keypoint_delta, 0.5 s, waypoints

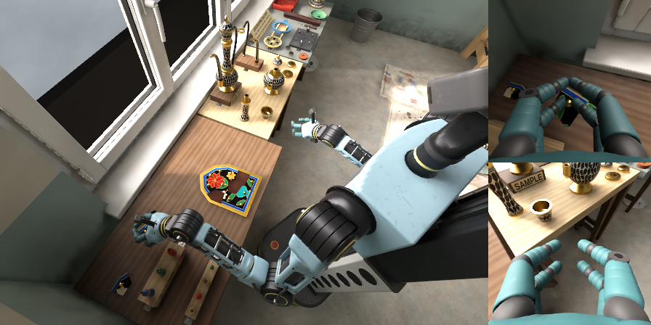R 287 801 656, -34 62 71, 90 1 43, 23, tips 19 -20 131, 19 20 131, -19 20 131, -19 -20 131. L -281 754 176, -76 64 10, 14 1 99, 0, tips 19 5 131, 19 -8 130, -19 -14 131, -19 10 132. Base. Camera 869, 5 87 49, 100 -6 0

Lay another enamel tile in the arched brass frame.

R500500500497499498505500502t500500500i500499500m500500500r500500500 L638512576564500600535501604t500498499i500503498m500506498r500492497 B500500500
